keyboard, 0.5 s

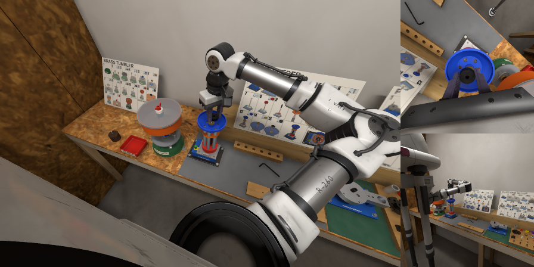R 55 398 421, 0 100 1, -88 0 -48, 33. Base. Camera 662, 0 77 64, 100 0 0

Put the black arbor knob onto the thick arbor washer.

> a6 f5 w3 x6
